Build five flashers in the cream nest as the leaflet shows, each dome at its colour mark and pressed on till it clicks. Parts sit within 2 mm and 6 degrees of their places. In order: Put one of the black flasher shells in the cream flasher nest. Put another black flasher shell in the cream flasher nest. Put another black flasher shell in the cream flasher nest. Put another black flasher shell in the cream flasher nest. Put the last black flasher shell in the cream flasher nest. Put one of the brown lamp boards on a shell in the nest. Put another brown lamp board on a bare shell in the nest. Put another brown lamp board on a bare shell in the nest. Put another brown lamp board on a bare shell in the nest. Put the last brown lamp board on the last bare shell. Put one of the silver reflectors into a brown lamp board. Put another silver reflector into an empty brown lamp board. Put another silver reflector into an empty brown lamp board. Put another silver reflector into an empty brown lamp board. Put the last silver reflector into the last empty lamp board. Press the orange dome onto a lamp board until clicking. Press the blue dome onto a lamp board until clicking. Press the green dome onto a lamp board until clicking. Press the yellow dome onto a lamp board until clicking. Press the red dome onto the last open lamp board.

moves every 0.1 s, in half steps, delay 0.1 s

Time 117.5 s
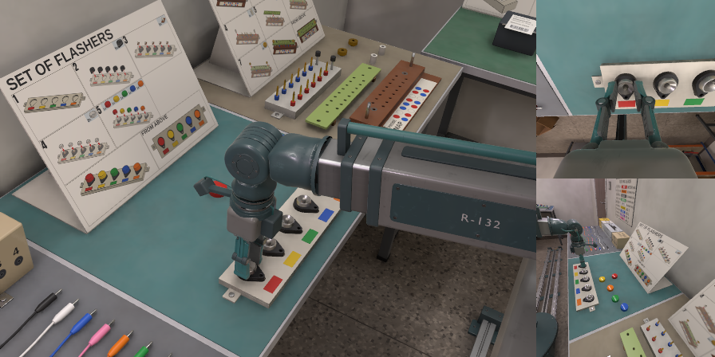C539 R504683417500600500551500586031e526622407

hold
hold
R500486500
R500474503500500500511
R503470520
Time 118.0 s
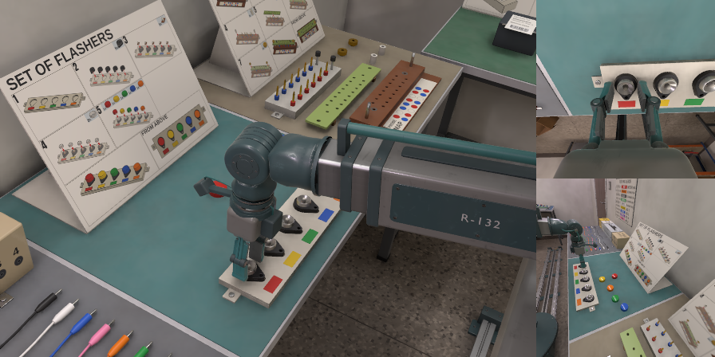C539 R504682417500600500551500586039e526622407

R504476545
R507486582
R510492613
R512498639
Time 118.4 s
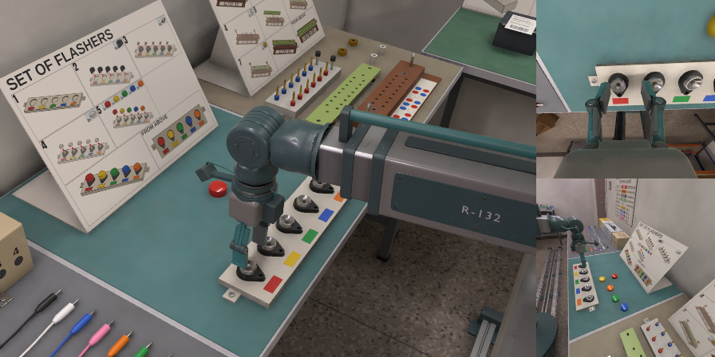C539 R504678423500600500551500586050e527619412

R514500652
R515500659
R516500661
R514500662
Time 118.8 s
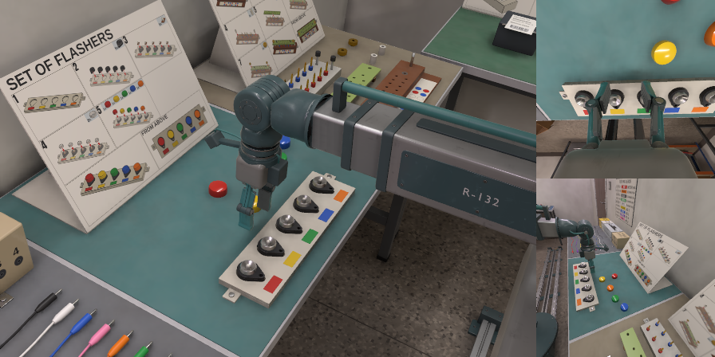C539 R506678446500600499551501586050e527619432

R515502659
R513512640
R511522617
R509524581
